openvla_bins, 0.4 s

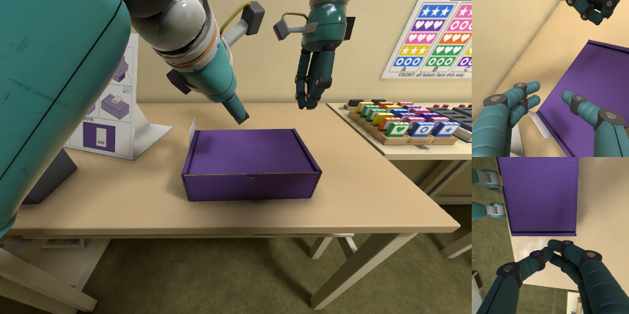R 147 -112 343, 0 88 48, -3 -48 88, 0, tips 0 -4 144, 12 4 146, -12 4 146. L -14 -104 312, 20 4 98, 56 81 -15, 30, tips 0 25 144, 12 -23 148, -12 -22 148. Base. Head 0 38. Camera 1044, 0 -79 -62

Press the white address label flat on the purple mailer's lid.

128 128 128 128 128 128 0 128 128 128 128 128 128 128 128 128 97 127 137 79 103 46 56 128 126 129 128 129 128 128 130 127 128 128 128 128 128
